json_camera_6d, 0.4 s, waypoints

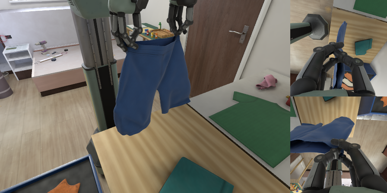R -49 -158 474, 1 81 58, -81 35 -48, 0, tips 0 2 142, 23 -10 141, 0 14 150, -23 -9 141. L 129 -242 582, 1 81 59, 60 47 -65, 0, tips 0 -3 140, 23 4 141, 0 -17 149, -23 4 142. Base. Camera 594, 0 -81 -59
{"right": {"position": [-0.049, -0.158, 0.474], "rotation": [0.592, 0.468, -0.656, -0.806, 0.349, -0.478], "gripper": 0.000, "thumb": [0.000, 0.002, 0.142], "index": [0.023, -0.010, 0.141], "middle": [0.000, 0.014, 0.150], "ring": [-0.023, -0.009, 0.141]}, "left": {"position": [0.129, -0.242, 0.582], "rotation": [0.803, -0.354, 0.480, 0.596, 0.467, -0.653], "gripper": 0.000, "thumb": [0.000, -0.003, 0.140], "index": [0.023, 0.004, 0.141], "middle": [0.000, -0.017, 0.149], "ring": [-0.023, 0.004, 0.142]}, "base": [0.000, 0.000, 0.000]}

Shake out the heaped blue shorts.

{"right": {"position": [-0.042, -0.165, 0.458], "rotation": [0.594, 0.472, -0.651, -0.805, 0.357, -0.475], "gripper": 0.000, "thumb": [0.000, 0.016, 0.133], "index": [0.023, -0.010, 0.141], "middle": [0.000, -0.009, 0.140], "ring": [-0.023, -0.009, 0.141]}, "left": {"position": [0.136, -0.248, 0.566], "rotation": [0.803, -0.351, 0.481, 0.596, 0.465, -0.654], "gripper": 0.000, "thumb": [0.000, -0.014, 0.134], "index": [0.023, 0.003, 0.141], "middle": [0.000, 0.006, 0.140], "ring": [-0.023, 0.004, 0.142]}, "base": [0.000, 0.000, 0.000]}
